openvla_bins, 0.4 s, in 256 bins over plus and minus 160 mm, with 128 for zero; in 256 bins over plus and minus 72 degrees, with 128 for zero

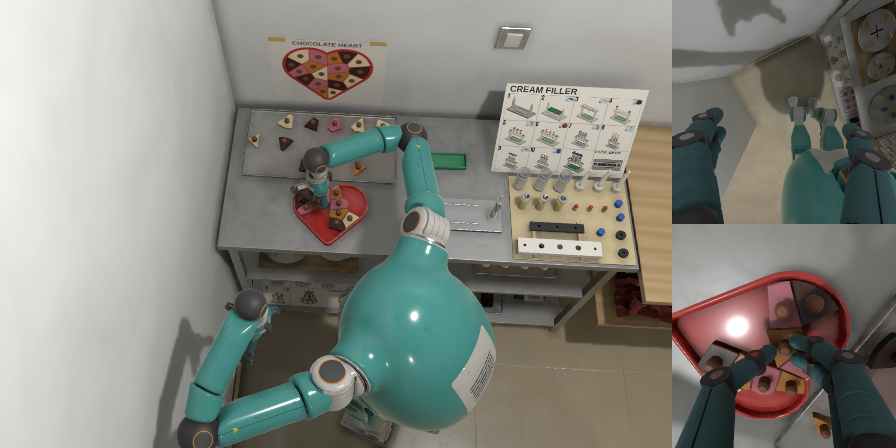R -53 -75 2063, 1 44 90, -43 -81 40, 14, tips 0 -17 145, 12 14 147, -12 14 147. L -189 281 1685, 0 44 90, 50 -78 38, 126, tips 0 75 145, 12 -74 147, -12 -74 147. Base. Camera 2661, 0 -44 -90

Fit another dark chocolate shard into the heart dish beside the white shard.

125 110 115 128 128 128 53 128 126 128 128 130 128 128 130 128 128 128 128 128 128 128 255 128 128 128 128 128 128 128 128 128 128 128 128
